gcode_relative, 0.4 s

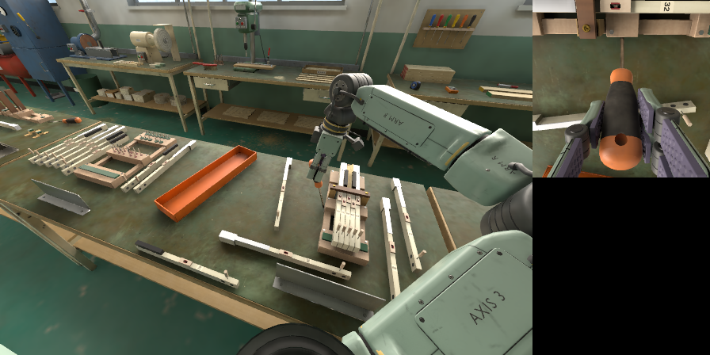R 732 45 156, 0 15 -99, -100 -1 -1, 31. Base. Camera 235 29 539, 71 26 -66, 34 -94 0

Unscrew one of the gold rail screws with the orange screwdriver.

G91 G1 X0.2 Y-44.0 Z7.0 A-7.0 B0.2 C-0.3 S27.1
